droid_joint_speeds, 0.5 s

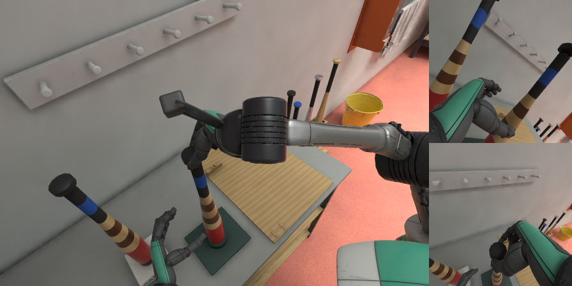R joints 160 6 -92 62 -85 95 -74, 539 59 495, 35 42 -84, 76 -65 0, 24, tips 14 18 124, 15 70 125, 6 45 63, -10 42 56, -22 42 51. L joints 56 86 -32 133 59 -14 106, 526 138 280, 27 -94 -22, -95 -22 -22, 84, tips 15 2 125, 21 -96 125, 4 -96 125, -12 -97 122, -28 -98 106. Torso joints 142. Base. Camera 265 175 839, 57 -35 -75, -63 -77 -11

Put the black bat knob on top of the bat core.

[0.00, -0.39, -0.06, -0.46, -0.16, 0.40, 0.32, 0.91, 0.000, 0.000, 0.000, 0.000, 0.000, 0.000, 0.000, 0.000, 0.000, 0.000, 0.000, 0.000, 0.000, 0.000, 0.000, -0.13, -0.62, -0.12, -0.01, -0.61, -0.33, 0.51, 0.12, 0.000, 0.000, 0.000, 0.000, 0.000, 0.000, 0.000, 0.000, 0.000, 0.000, 0.000, 0.000, 0.000, 0.000, 0.000, 0.002, 0.000, 0.000, 0.000]
